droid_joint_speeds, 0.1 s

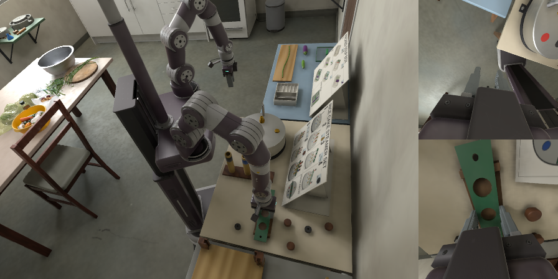R joints 41 35 64 81 -18 0 -86, 271 -371 25, 0 0 -100, 90 -44 0, 49. L joints 27 8 32 124 1 16 -46, 291 304 228, 0 0 -100, -31 -95 0, 36. Torso joints 824. Base. Camera 181 -862 1116, -6 67 -74, 97 -15 -21

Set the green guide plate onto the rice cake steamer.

[-0.12, -0.23, -0.33, 0.55, 0.09, -0.01, 0.11, 0.58, 0.00, 0.00, 0.00, 0.00, 0.00, 0.00, 0.00, 0.62, 0.001, 0.000, 0.000, 0.00]
